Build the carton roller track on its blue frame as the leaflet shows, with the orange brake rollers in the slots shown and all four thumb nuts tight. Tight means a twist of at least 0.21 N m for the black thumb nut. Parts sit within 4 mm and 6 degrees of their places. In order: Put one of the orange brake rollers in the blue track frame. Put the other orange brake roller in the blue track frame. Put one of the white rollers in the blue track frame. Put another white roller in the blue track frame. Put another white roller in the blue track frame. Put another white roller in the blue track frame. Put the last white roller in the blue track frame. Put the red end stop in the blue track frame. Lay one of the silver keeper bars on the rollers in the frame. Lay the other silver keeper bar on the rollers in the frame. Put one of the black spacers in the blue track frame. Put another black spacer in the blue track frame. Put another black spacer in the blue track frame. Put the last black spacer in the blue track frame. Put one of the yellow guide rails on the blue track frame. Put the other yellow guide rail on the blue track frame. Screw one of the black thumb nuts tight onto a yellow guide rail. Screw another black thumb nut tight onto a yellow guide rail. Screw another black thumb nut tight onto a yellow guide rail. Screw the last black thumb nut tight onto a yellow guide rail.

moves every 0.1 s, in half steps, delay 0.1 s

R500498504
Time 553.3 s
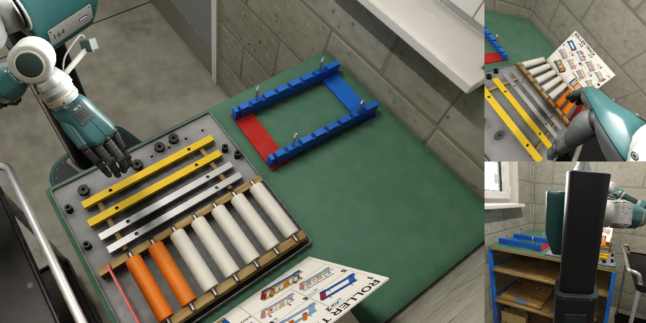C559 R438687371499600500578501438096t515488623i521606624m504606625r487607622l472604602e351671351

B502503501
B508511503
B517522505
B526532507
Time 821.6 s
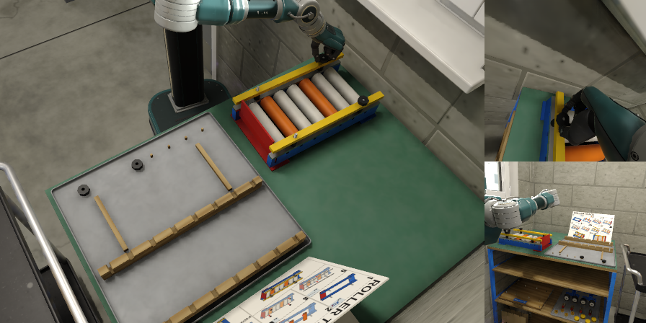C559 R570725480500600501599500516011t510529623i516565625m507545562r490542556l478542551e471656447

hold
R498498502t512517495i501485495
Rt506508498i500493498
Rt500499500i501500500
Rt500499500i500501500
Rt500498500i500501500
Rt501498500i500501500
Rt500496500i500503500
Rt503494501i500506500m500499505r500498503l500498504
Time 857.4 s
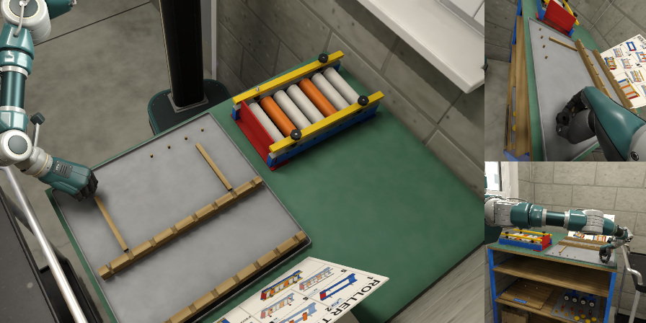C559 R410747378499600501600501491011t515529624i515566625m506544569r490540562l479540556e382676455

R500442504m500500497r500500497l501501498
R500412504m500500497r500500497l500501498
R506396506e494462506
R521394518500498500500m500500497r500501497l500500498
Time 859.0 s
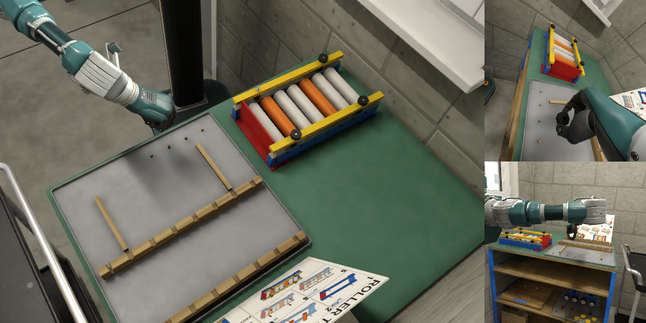C559 R466717415499600500599501510012t515529624i515566625m506545563r490542556l478542551e378663460

R595500567500490498500e536484473
R595500567500490500500
R595498567500492500500
R596498565500492498500
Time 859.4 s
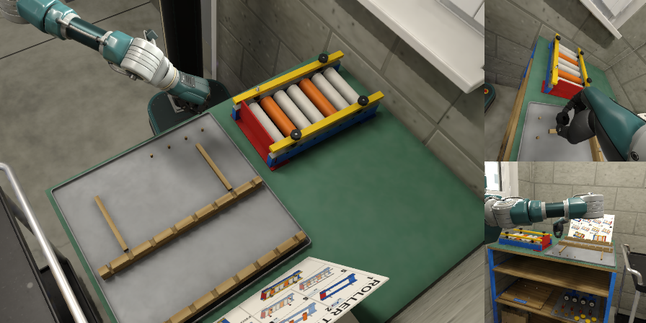C559 R484718426499600500599501516012t515529624i515566625m506545563r490542556l478542551e387659453

R596498565500490498500e563480466
R596500565500490498500e573476467
R596500565500490500500e576476469
R595500567500490500500
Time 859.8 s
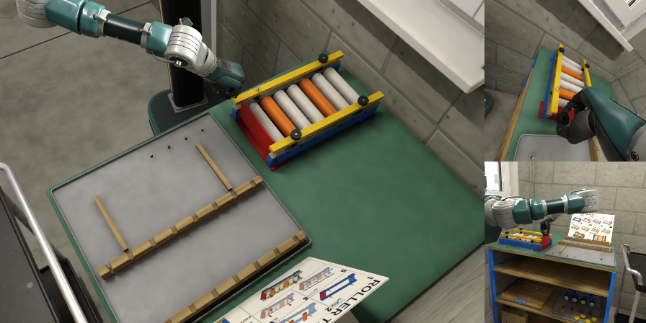C559 R505718439499600500597500523012t515529624i515566625m506545563r490542556l478542551e403654445

R592500563500490498500
R573506549500492498500
R548512536e551496490
R523510520e526496496
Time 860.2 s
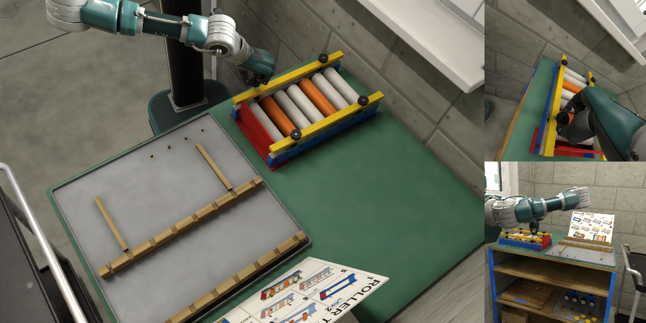C559 R521720450500600501596500528012t515529624i515566625m506545563r490542556l478542551e418652441

hold
hold
hold
hold
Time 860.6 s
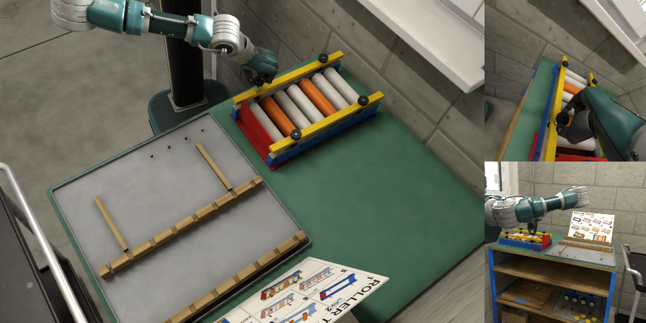C559 R521720450500600501596500528012t515529624i515566625m506545563r490542556l478542551e419652441

hold
R502500502
hold
R502500502
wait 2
R500502502
R498504500
R498506498
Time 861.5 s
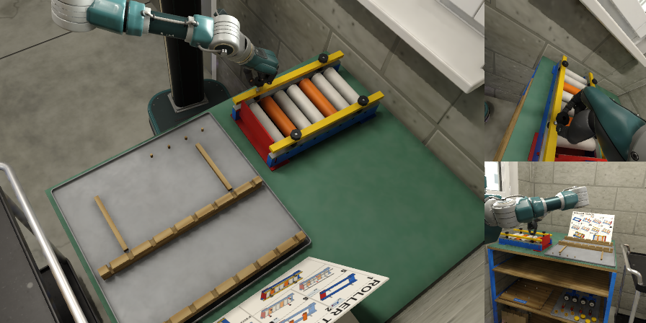C559 R521720450500600501596500528012t515529624i515566625m506545563r490542556l478542551e419652441

R500508500
R500510502500500502500
R502510504
R502508502
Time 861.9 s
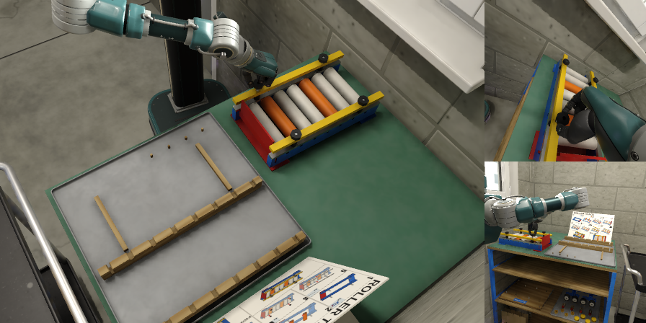C559 R521722449499600501596500528012t515529624i515566625m506545563r490542556l478542551e419653440

R500508502
R500508502
R500510504
R502508504
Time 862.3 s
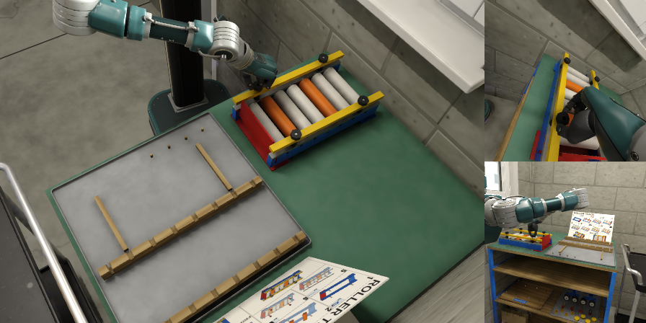C559 R521725450499600501596500528012t515529624i515566625m506545563r490542556l478542551e419654440

hold
hold
R502500502500522500500e503464508
R502500502500544500500
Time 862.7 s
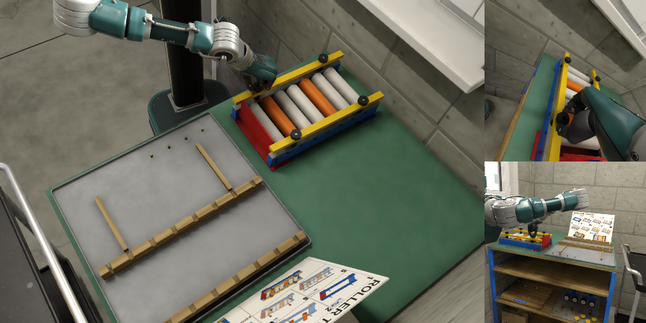C559 R521725449499600501597500523012t515529624i515566625m506545563r490542556l478542551e420651441

R502498504500554500500e520414526
R502500504500554502500e522434522
R502500504500554502500e510478507
R502500504500556500500e499522492
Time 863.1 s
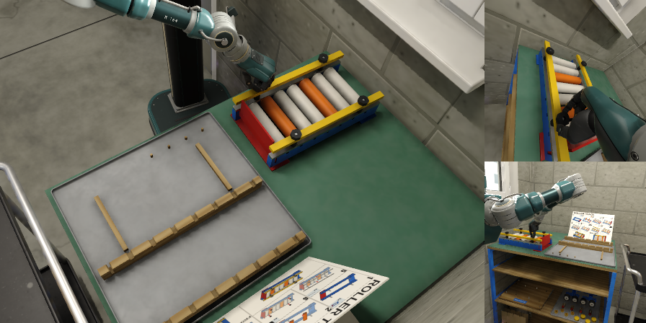C559 R521725450499600501598501479012t514529624i515566625m506545563r490542556l478542551e423639444

R502500502500558500500e495548482
R502498500498554500500t503510498i502490498r500501499e503550482
R502498500498532500500t501503499i501497499r500501500
R500500500t499500500i500501500r500499500
